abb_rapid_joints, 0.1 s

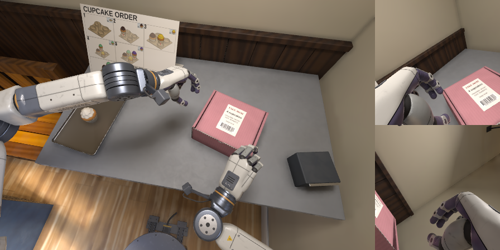R joints 66 31 -92 119 -32 -97 69, 590 -92 187, 82 -35 -45, 54 23 81, 16, tips 15 31 124, 23 62 126, 6 62 125, -10 40 66, -21 39 59. L joints 91 51 -83 102 65 -48 57, 650 147 246, 20 -37 -91, -96 12 -26, 36, tips 15 -21 124, 24 -72 125, 6 -71 125, -10 -40 66, -21 -39 59. Torso joints 692. Base. Camera 354 -12 710, 39 22 -89, 49 -87 0
T_ROB_R: MoveAbsJ [65.7,30.6,-91.8,118.5,-32.1,-97.1,68.6], vmax, fine, tool0;
T_ROB_R: g_MoveTo 15.7;
T_ROB_R: Set_thumb [14.7,31.4,124.2];
T_ROB_R: Set_index [23.2,61.8,125.6];
T_ROB_R: Set_middle [6.5,62.4,125.2];
T_ROB_R: Set_ring [-9.5,39.8,65.8];
T_ROB_R: Set_little [-21.0,38.9,59.4];
T_ROB_L: MoveAbsJ [90.6,51.3,-82.6,102.0,64.7,-48.1,57.1], vmax, fine, tool0;
T_ROB_L: g_MoveTo 35.6;
T_ROB_L: Set_thumb [14.9,-21.1,124.5];
T_ROB_L: Set_index [23.6,-72.3,125.2];
T_ROB_L: Set_middle [5.9,-71.2,124.7];
T_ROB_L: Set_ring [-9.7,-40.2,66.0];
T_ROB_L: Set_little [-21.5,-39.3,59.3];
Set_torso [692.3];
Set_base [0.0,0.0,0.0];

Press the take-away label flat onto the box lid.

Stop;
